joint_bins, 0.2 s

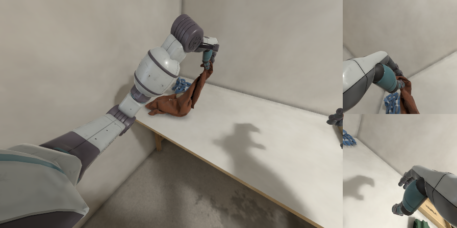R joints 145 67 -111 118 59 -45 51, 765 -265 218, 26 7 -96, 93 25 27, 68, tips 21 14 153, 30 103 155, 6 103 155. L joints 84 35 -21 114 27 -86 30, 843 251 325, 47 -1 -88, -88 0 -47, 0, tips 22 -45 153, 31 -67 156, 6 -64 154. Torso joints 355. Base. Head 35 40. Camera 229 49 514, 63 44 -64, 57 -82 0

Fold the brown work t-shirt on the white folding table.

128 128 128 128 128 128 128 147 128 128 128 128 128 128 128 128 128 128 128 128 128 128 128 128 0 128 128 128 128 128 128 128 128 128 128 128 128 128 128 128
